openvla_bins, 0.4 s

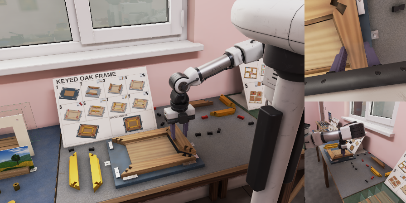R 109 134 967, 4 90 44, 96 -16 23, 39. Base. Camera 613, -5 -90 -44

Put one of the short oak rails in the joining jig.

129 135 132 128 129 126 68 128 128 128
